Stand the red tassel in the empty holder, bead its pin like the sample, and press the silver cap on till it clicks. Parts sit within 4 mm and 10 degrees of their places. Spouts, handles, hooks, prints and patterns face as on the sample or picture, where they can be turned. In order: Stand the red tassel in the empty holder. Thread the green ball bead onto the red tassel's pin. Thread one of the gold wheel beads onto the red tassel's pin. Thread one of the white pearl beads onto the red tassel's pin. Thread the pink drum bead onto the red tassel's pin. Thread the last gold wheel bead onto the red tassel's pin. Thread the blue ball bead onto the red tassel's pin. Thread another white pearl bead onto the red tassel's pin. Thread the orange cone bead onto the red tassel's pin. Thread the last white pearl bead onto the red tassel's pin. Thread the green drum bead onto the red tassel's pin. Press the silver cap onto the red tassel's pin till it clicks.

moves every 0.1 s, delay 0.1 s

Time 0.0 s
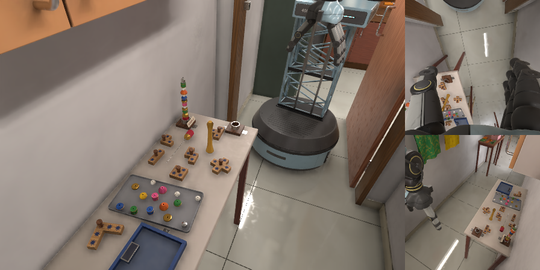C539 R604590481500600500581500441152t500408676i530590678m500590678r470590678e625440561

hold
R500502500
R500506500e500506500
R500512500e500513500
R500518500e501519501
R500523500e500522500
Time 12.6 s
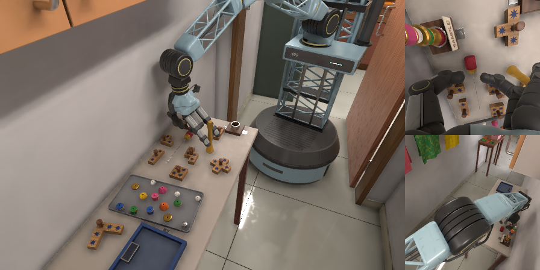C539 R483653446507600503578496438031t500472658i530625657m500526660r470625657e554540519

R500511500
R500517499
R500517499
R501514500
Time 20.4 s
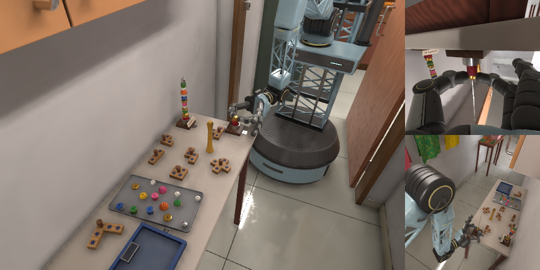C539 R534651460426506433566490425014t500479658i530595676m500517661r470595676e581532497

R500507500
R500506501t500505497m500492496
R501504501t500502499m500497499
R501502501t500499500m500501500
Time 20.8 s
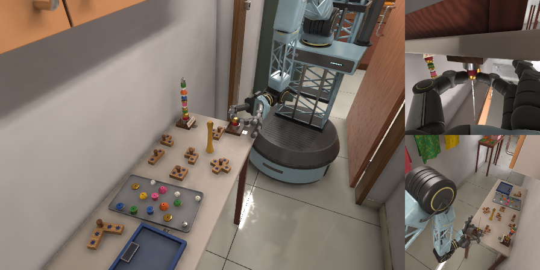C539 R534654461426506433566490425014t500479658i530595676m500517661r470595676e580534496

hold
Rt500499500m500501500
Rt500498500m500502500
Rt500496500m500504500
Rt500493500i500510495m500507500r500510495
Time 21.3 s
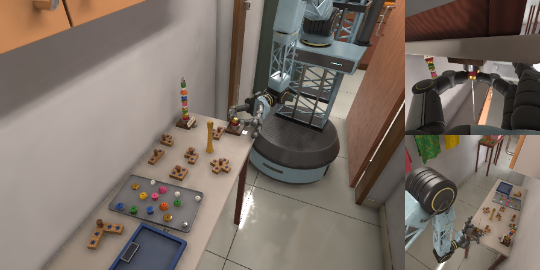C539 R534654461426506433566490425018t500478658i530595676m500519661r470595676e580535496

Ri500519489m500507499r500519489
Ri500520488r500520488
Rt500499500i500518488r500518488
R501500501i500511492r500511492
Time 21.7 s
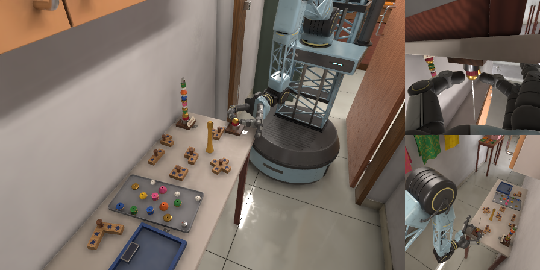C539 R534654461426506433566490425030t500472658i530614665m500526660r470614665e580535496

R507498506501500500500i500507494r500507494
R512496510502499498500i500504496r500504496
R513493511507497495500e507474513
R512491509511496491500
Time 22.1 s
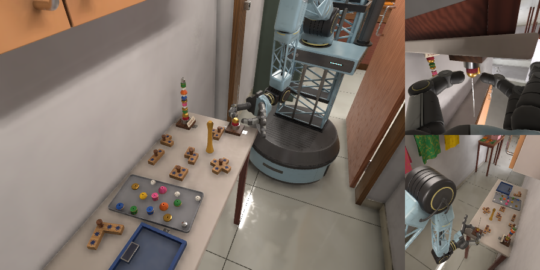C539 R536653463426508433566490426031t500472658i530623658m500526660r470623658e581533496

R512488507514495489500i500501499r500501499
R513488504515495488500t500502500m500498500
R514487503516495488500e541443529
R515487502516495487500t500502499i500499501m500497499r500499501e546445530
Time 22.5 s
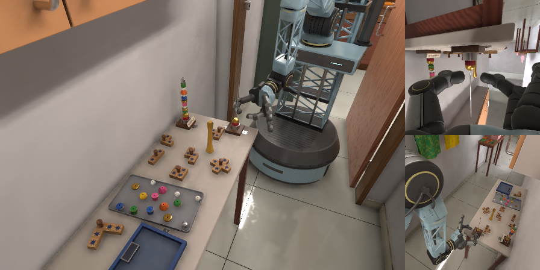C539 R542649466434532432570495429029t500473658i530624657m500525660r470624657e592509509

R517486501516496487500t500501500i500501500m500499500r500501500e542447537
R516486501516496487500t500499500
R517486499516496487500t500502499i500498502m500496499r500498502
R518486498516496487500t500501500i500499501m500499500r500499501
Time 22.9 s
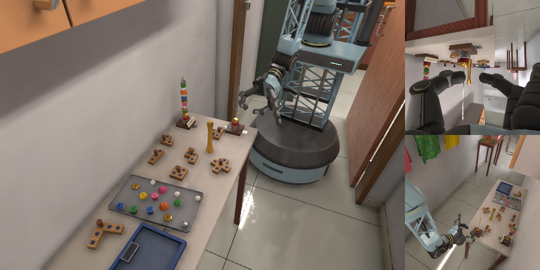C539 R548645466444553437574497432027t500474658i530625656m500524660r470625656e604495520

R519486498516496487500
R520486498516496486500t500503499i500498502m500497499r500498502
R520487497516496486500t500501500i500500499m500499500r500500499
R520488497517496487500m500499500
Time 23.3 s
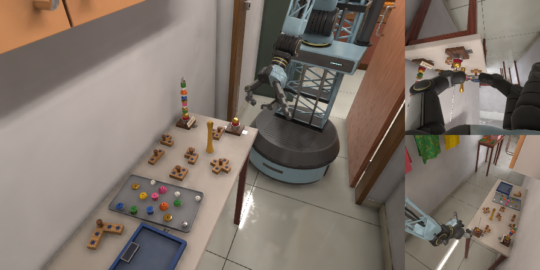C539 R557639466460576449578499437022t500475657i530624658m500521659r470624658e617480538

R520489497517496487500t500503499i500499501m500496498r500499501
R520490496516496487500t500500501i500503497m500500501r500503497
R519491496516496487500t500502499i500503498m500497499r500503498
R519492495516496486500t500500501i500505496m500502502r500505496
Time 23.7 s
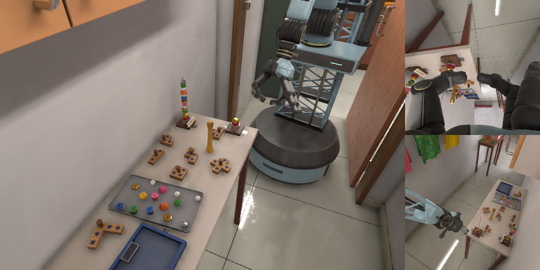C539 R565635465476591466581499441020t500477657i530621660m500519659r470621660e619477544

R519492494516496486500i500504497m500502501r500504497
R517494494515496487500
R515496494514496488500
R513497494512497489500
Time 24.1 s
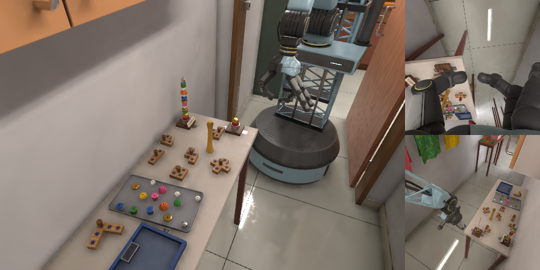C539 R573632464494599486584497446021t500477658i530624657m500521660r470624657e615479542

R509498495509498491500
R505499497506498494500
R502500499
hold
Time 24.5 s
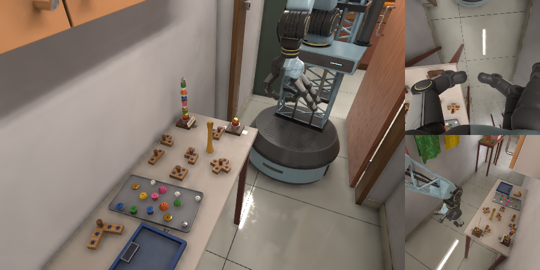C539 R577631462504600496585495448021t500477658i530625657m500521660r470625657e612481539

hold
hold
hold
R501500499 B502500507
B505500519
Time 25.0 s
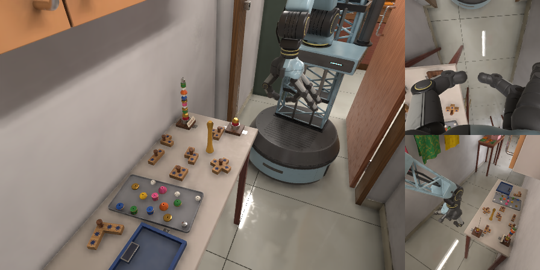C539 R577631462505600497585495448021t500477658i530625657m500521660r470625657e612482539

B509500533
B512500545
R501500500 B515501556
B517501566
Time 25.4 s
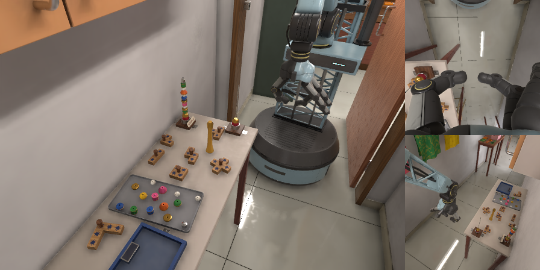C539 R588631452505600498590494457021t500477658i530625657m500521660r470625657e616482530

B519501572
R500500500 B520501575
B521502578
R501500500 B520502577
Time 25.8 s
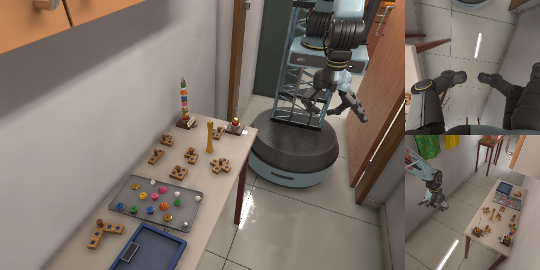C539 R615631435505600499597495476021t500477658i530625657m500521660r470625657e627482516

B519501573
B518501566
B516501559
B513501550
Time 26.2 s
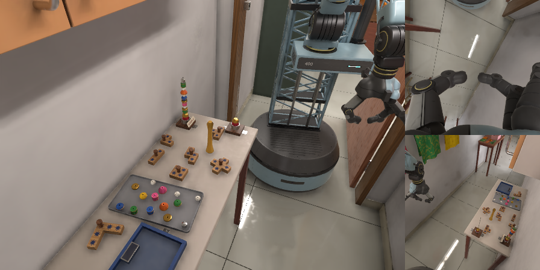C539 R641631424505600500600495493021t500477658i530625657m500521660r470625657e636482508

R499500500 B510501537
B506500524
R498500500 B504500510
R498499501 B507500500
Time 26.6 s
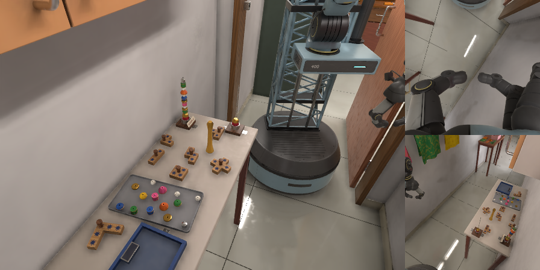C539 R659631420505600500600495505021t500477658i530625657m500521660r470625657e645482502

B517500492
B530500487
B542500482
B552499478
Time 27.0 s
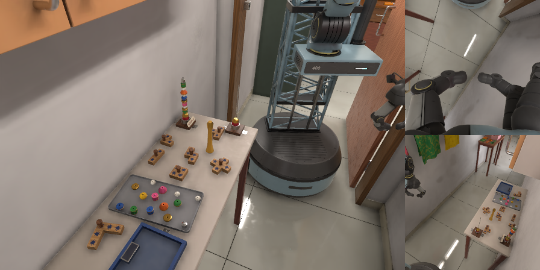C539 R656631414505600500600495504021t500477658i530625657m500521660r470625657e643481497

R499500499 B560499474
B566498473
B569498473
B570498472
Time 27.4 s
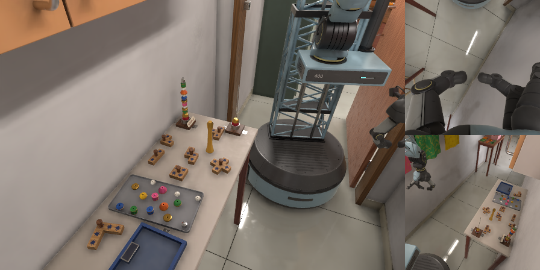C539 R641631387505600500600495496021t500477658i530625657m500521660r470625657e633482468

B568499475
B563499476
B555499478
B546499480
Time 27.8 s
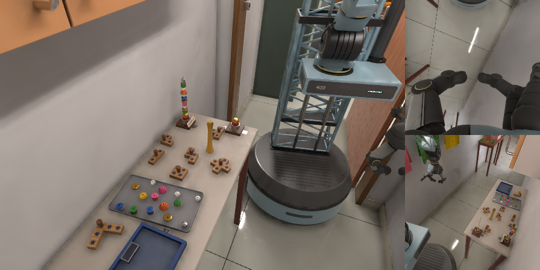C539 R628631364505600499599495490021t500477658i530625657m500521660r470625657e626482448

R501500501 B535499486
B522500492
B509500496
B501500494
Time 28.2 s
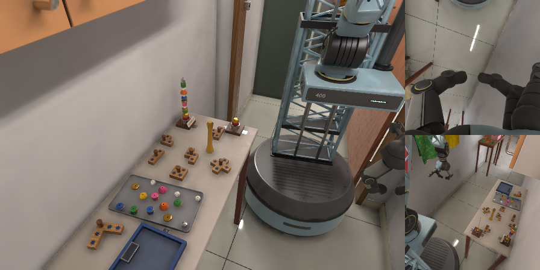C539 R618631350505600499599495485021t500477658i530625657m500521660r470625657e620482434

B499500484
B500500472
R498500500 B500500460
B500500450
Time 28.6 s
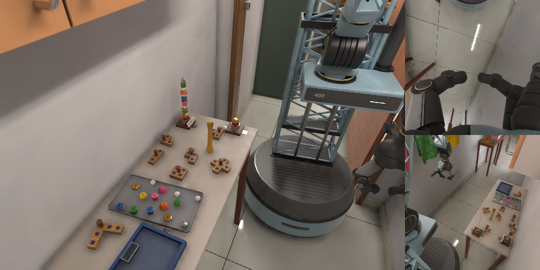C539 R609631351505600499598495480021t500477658i530625657m500521660r470625657e615482435

B500500441
R499500500 B500500434
B500500428
B500500423
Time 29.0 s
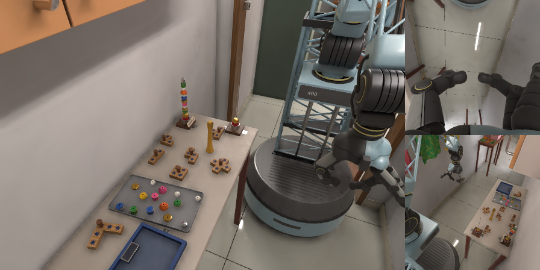C539 R584631359505600498593495464021t500477658i530625657m500521660r470625657e603482441

R499500500 B500500420
R499500500500501500500 B500500419
B500500420
B500500423
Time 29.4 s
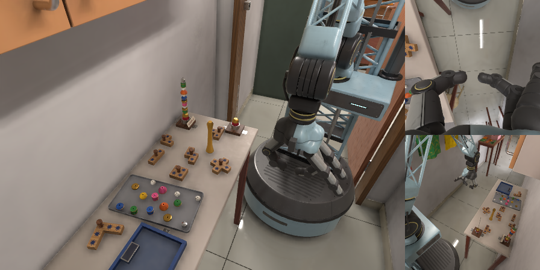C539 R552631374504600497582495444021t500477658i530625657m500521660r470625657e589482450

B500500428
B500500435
R501500500 B500500442
B500500451
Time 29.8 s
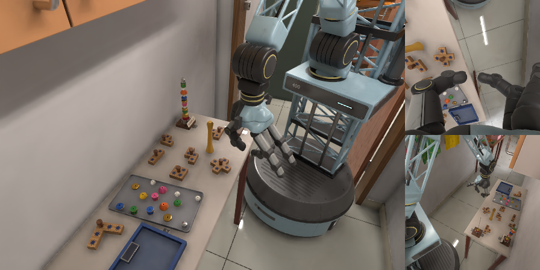C539 R528631394504600496570495428021t500477658i530625657m500521660r470625657e580482461

B500500461
R501500499 B500500473
B500500484
R501500499500499500500
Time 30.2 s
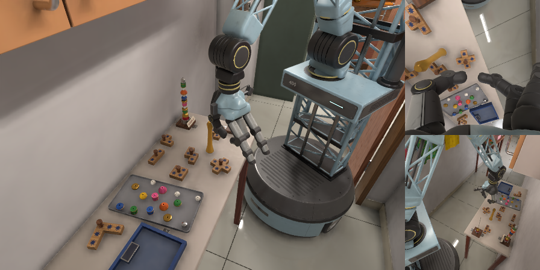C539 R518631405503600496562494422021t500477658i530625657m500521660r470625657e577482465

hold
hold
hold
R494502494
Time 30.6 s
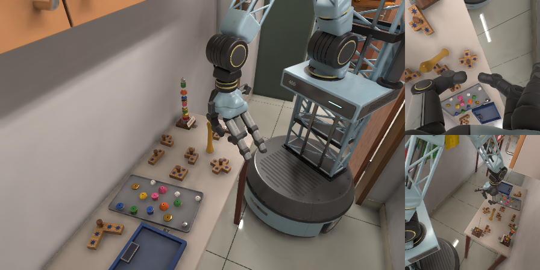C539 R518631406503600496562494422021t500477658i530625657m500521660r470625657e576482466

R487505487
R477512477
R471519471500499500500
R466523466
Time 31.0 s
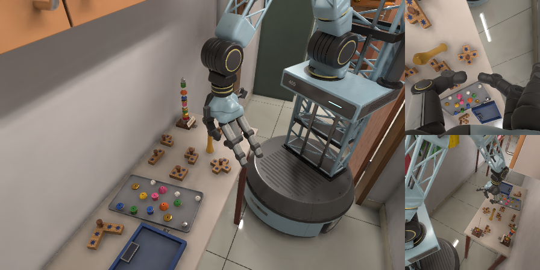C539 R511634400504600496562495422021t500477658i530625657m500521660r470625657e568488460

R465524464500498500500
R465524465500498501500
R465525465499498501500
R465524465499498501500
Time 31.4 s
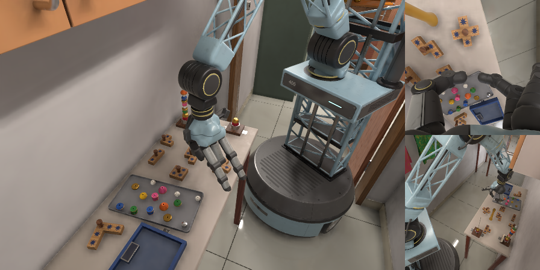C539 R498644386504600497564495424021t500477658i530625657m500521660r470625657e555501449

R465523465499497501500
R468522467
R472519471
R480514480
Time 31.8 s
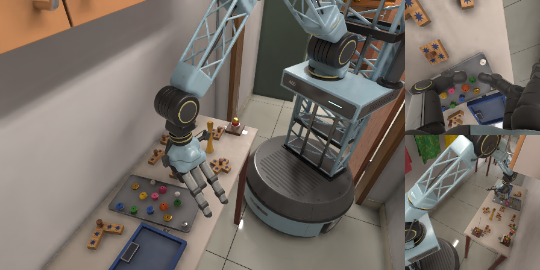C539 R484653372504600497567495426021t500477658i530625657m500521660r470625657e545516440

R488509488
R495504495
hold
R500500499
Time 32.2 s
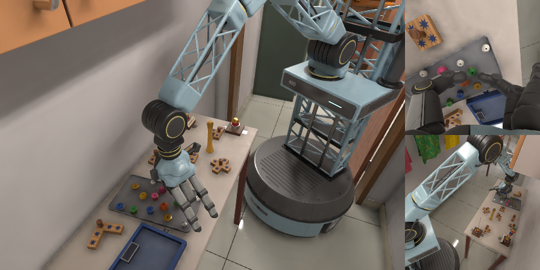C539 R480657367504600496566495425021t500477658i530625657m500521660r470625657e543520438

R500500500
hold
hold
hold
R499505498
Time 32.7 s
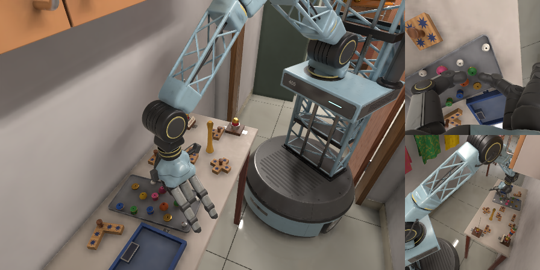C539 R480657367503600496567495426021t500477658i530625657m500521660r470625657e543520438

R498511496e499508492
R499515496
R500513498
R500508501
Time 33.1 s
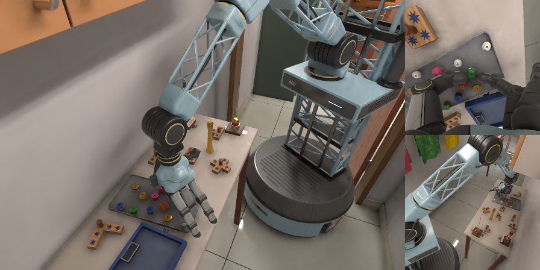C539 R479661366504600496567495426021t500477658i530625657m500521660r470625657e542523435

hold
R500500500
Rt500502500m500498500
Rt500506500m500495500
hold
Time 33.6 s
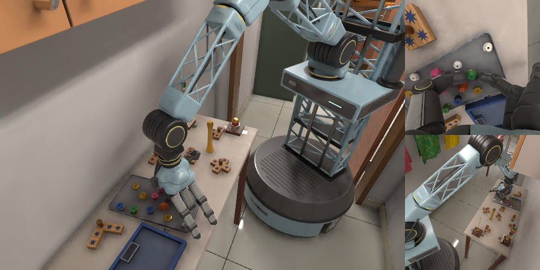C539 R479662366503600496566495426019t500478658i530625657m500520660r470625657e542523435

Rm500495500
Rt500500499i500499501m500498499r500499501
Rt500501498i500495505m500495497r500495505
Ri500493506r500493506
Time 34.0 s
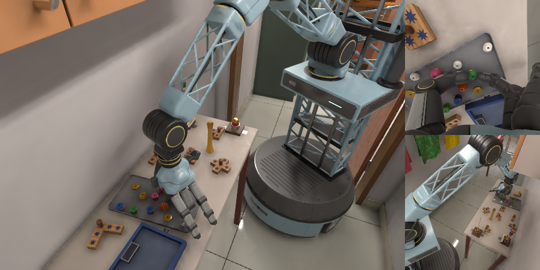C539 R479662366503600496567495426015t500480658i530624657m500518660r470624657e542523435

Rt500503498i500493506m500494497r500493506
Ri500492506r500492506
Rt500504498i500492506m500493497r500492506
Ri500492506r500492506
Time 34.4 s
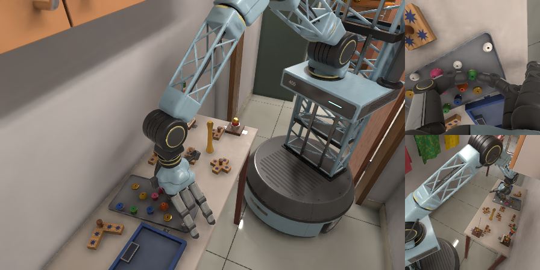C539 R479662366503600496567495426014t500480658i530615665m500518660r470615665e542523435

Ri500492505r500492505
R500496500i500493504r500493504
R500489500
R502479503500503500500i500494503r500494503
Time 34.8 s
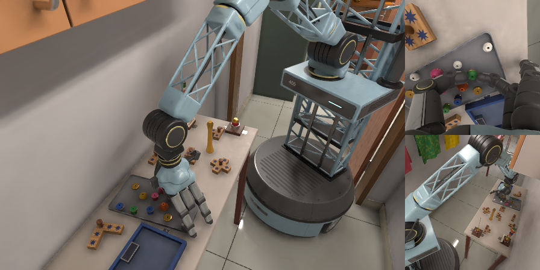C539 R479662366503600496567495426014t500480658i530606671m500517660r470606671e542523435

R506472509500507500500i500493503r500493503
R513468519500512500500
R521468529500515500500i500494503r500494503
R526469537501517499500
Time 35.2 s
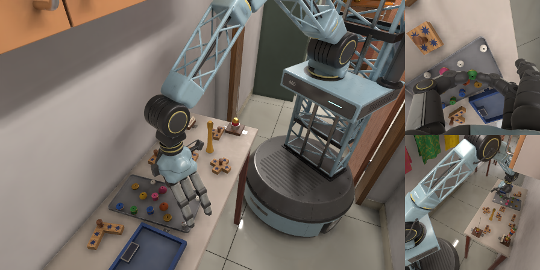C539 R482652370503600495560495420014t500480658i530599674m500517660r470599674e546515439

R528471541501517499500
R528474542500517499500
R528475543500517500500
R527476544501516499500
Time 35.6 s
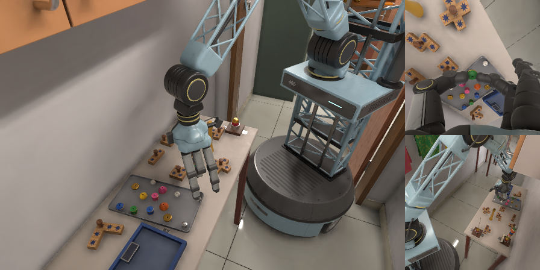C539 R494639387502600494536494407014t500480658i530595676m500517660r470595676e562495451

R527477544501516499500
R526477545501516499500
R526477546501516499500
R526478545501516499500
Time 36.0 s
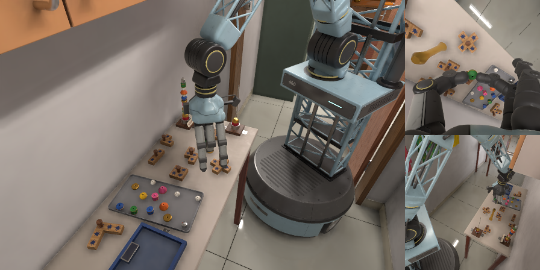C539 R504630405500600494514494401014t500480658i530595676m500517660r470595676e576483463

R525479546501516499500
R524478546501516499500
R523478547501516499500
R523479547501517500500
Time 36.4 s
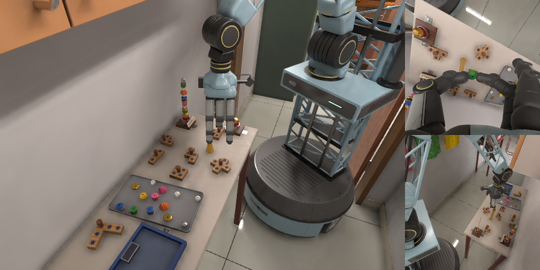C539 R513622422499600494495494400014t500480658i530595676m500517660r470595676e587476472

R522480548501517500500
R521480549501517499500
R519480549501518499500
R517482544501517499500
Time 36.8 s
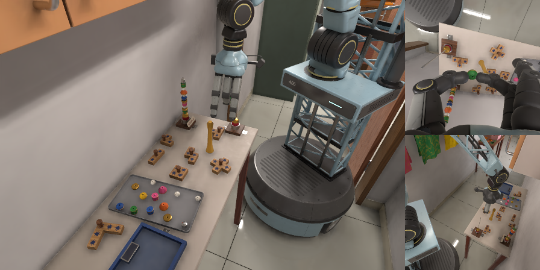C539 R523613443498600495468494405014t500480658i530595676m500517660r470595676e607469487

R514486537501515499500
R509491528501511499500
R505494520501508500500
R504496514500504500500
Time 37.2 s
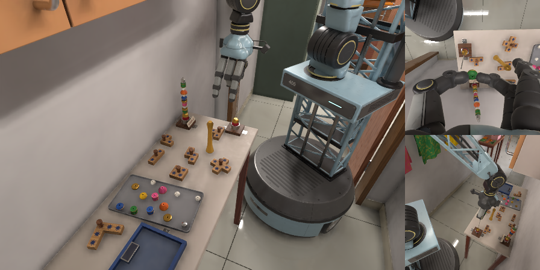C539 R528608457497600495451494413014t500480658i530595676m500517660r470595676e616468493

R502499509
R501500505501500499500
hold
R500500500
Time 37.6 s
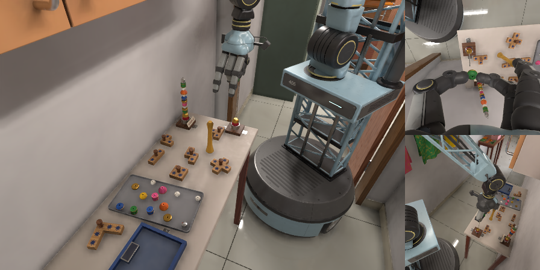C539 R529607461497600495448494415014t500480658i530595676m500517660r470595676e618467494

hold
hold
hold
R504503500
R507506500
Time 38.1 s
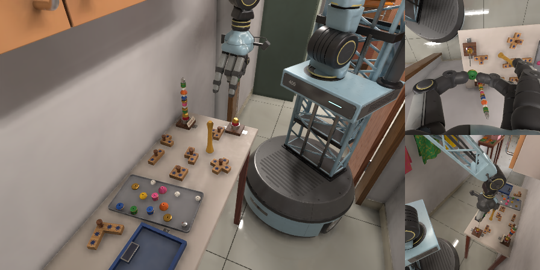C539 R529607461498600496448495414014t500480658i530595676m500517660r470595676e617468494

R508508500
R505508500
R502508500
R501507500
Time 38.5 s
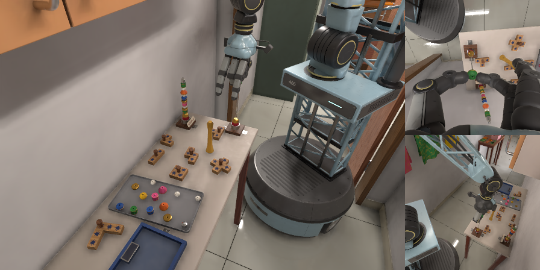C539 R532611461498600496448495414014t500480658i530595676m500517660r470595676e617468494

R500504500
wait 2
R500500500
hold
R500505500
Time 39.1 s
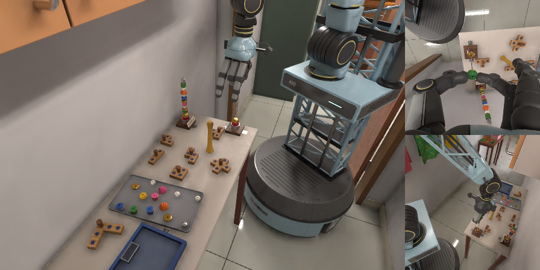C539 R532612461498600496448495414014t500480658i530595676m500517660r470595676e616468493

R500513500
R500524500
R500533500
R500538500
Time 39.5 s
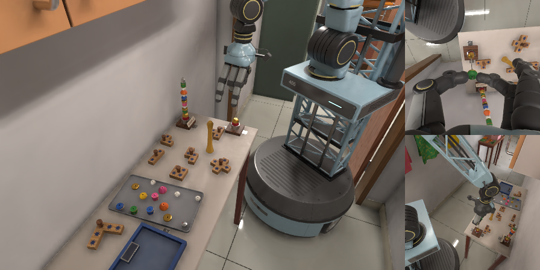C539 R532621461498600496448495414014t500480658i530595676m500517660r470595676e609468490

R500539500
R501534500
R501525500
R501514500t500502499m500496498
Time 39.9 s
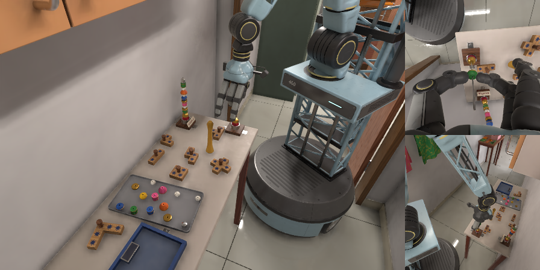C539 R532635461498600496448496414014t500480658i530595676m500517660r470595676e597471484

Rt500501500m500499500
R500501500t500499500m500501500
hold
Rt500498500m500502500
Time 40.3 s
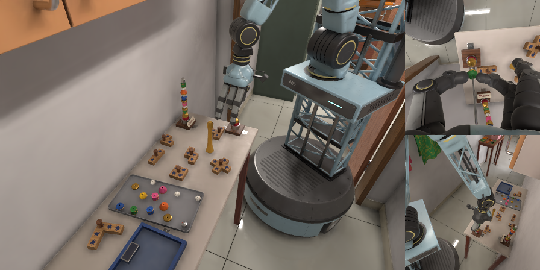C539 R532636461498600496449495414015t500479658i530595676m500518660r470595676e596472483

Rt500495500i500513493m500505500r500513493
Rt500496500i500519489r500519489
Ri500519488r500519488
Ri500516489r500516489
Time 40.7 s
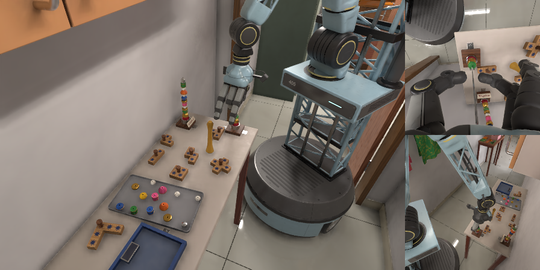C539 R532636461498600496449495414023t500476658i530609669m500522660r470609669e596472483

Ri500512491r500512491
Ri500508494r500508494
hold
Ri500502498r500502498
